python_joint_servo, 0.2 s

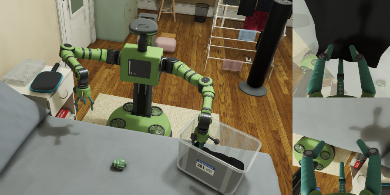R joints 120 61 -116 112 -80 78 -3, 461 -269 174, 13 5 -99, 77 -64 7, 89. L joints 93 54 -103 59 97 -82 -78, 547 448 81, -1 0 -100, 99 13 -1, 49. Torso joints 375. Camera 1692 281 1222, -80 -11 -58, -18 98 6
right.servo_j([2.088, 1.070, -2.019, 1.955, -1.404, 1.368, -0.050])
right.gripper.move(0.089)
left.servo_j([1.624, 0.937, -1.806, 1.027, 1.695, -1.432, -1.364])
left.gripper.move(0.049)
torso.move(0.375)

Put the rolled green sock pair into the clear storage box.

left.servo_j([1.692, 0.941, -1.824, 1.072, 1.640, -1.526, -1.226])
